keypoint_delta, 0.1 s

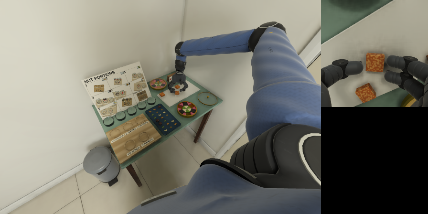R 142 704 820, 0 100 -1, -100 0 -7, 38, tips 0 -31 159, 15 29 160, -15 29 160. Base. Camera 1536, 0 74 67, 100 0 0

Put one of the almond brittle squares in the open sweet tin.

R499501501504500502495500502t500500500i500500500m500500500 B500500500
